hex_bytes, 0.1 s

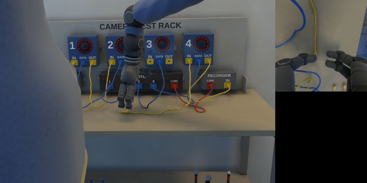R -53 451 1233, -12 99 -1, -19 -4 -98, 24, tips 0 -23 158, 15 23 159, -15 23 159. Camera 1294, -1 30 95, 100 3 0

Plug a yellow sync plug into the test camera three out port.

7F87B48178008007FFDA68008237EA8007E48038007E4803
